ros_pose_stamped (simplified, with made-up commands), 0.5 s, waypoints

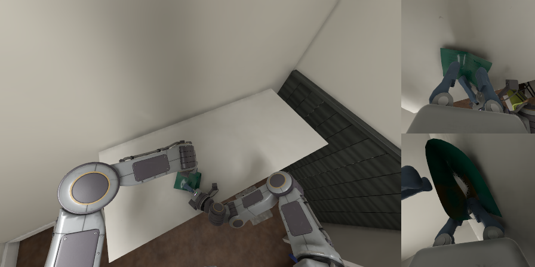R 323 45 938, 65 64 -42, -30 -29 -91, 1. L 387 28 992, 0 0 -100, -37 -93 0, 31. Base. Head -6 60. Camera 226 -7 1602, 49 -5 -87, -10 -99 0
right_pose: {position: {x: 0.3230, y: 0.0454, z: 0.9377}, orientation: {x: -0.776, y: 0.328, z: -0.208, w: 0.498}}
right_gripper: {position: 0.0012}
left_pose: {position: {x: 0.3871, y: 0.0277, z: 0.9918}, orientation: {x: 0.982, y: -0.190, z: 0.000, w: 0.002}}
left_gripper: {position: 0.0308}
base: {forward: 0.0000, left: 0.0000, turn_left: 0.000}
head: {pan: -0.101, tilt: 1.052}

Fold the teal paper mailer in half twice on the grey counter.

right_pose: {position: {x: 0.3226, y: 0.0455, z: 0.9350}, orientation: {x: -0.777, y: 0.328, z: -0.208, w: 0.496}}
right_gripper: {position: 0.0000}
left_pose: {position: {x: 0.3867, y: 0.0278, z: 0.9917}, orientation: {x: 0.982, y: -0.190, z: 0.000, w: 0.002}}
base: {forward: -0.0001, left: -0.0001, turn_left: 0.000}
head: {pan: -0.103, tilt: 1.052}
